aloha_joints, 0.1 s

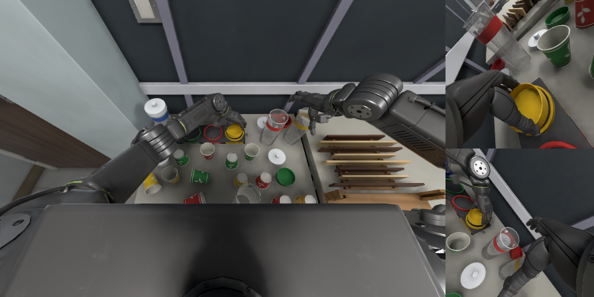R joints 29 76 -30 135 59 -68 37, 432 -259 248, 0 0 -100, 96 29 0, 81, tips 13 -31 89, 18 110 90, 3 111 91, -11 111 88, -26 104 71. L joints 51 1 -62 44 77 -58 -62, 546 -62 16, -1 1 -100, -5 100 1, 80, tips 14 8 104, 17 -84 106, 3 -85 105, -10 -81 102, -23 -80 90. Torso joints 808. Base. Head 0 63. Camera 117 -2 645, 45 0 -89, 0 -100 0
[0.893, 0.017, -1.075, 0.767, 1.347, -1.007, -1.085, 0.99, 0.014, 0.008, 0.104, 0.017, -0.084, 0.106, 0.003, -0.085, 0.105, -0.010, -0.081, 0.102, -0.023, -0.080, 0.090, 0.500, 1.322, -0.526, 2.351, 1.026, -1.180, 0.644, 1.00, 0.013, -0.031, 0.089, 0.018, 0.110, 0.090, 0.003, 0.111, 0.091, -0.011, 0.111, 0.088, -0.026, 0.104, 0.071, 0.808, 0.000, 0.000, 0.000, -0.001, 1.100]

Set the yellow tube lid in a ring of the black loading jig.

[0.892, 0.017, -1.075, 0.767, 1.347, -1.005, -1.085, 0.80, 0.014, -0.010, 0.107, 0.017, -0.077, 0.107, 0.004, -0.078, 0.106, -0.010, -0.078, 0.102, -0.023, -0.080, 0.090, 0.500, 1.322, -0.526, 2.351, 1.025, -1.180, 0.645, 1.00, 0.013, -0.031, 0.089, 0.018, 0.110, 0.090, 0.003, 0.111, 0.090, -0.011, 0.112, 0.088, -0.026, 0.105, 0.069, 0.808, 0.000, 0.000, 0.000, -0.001, 1.098]
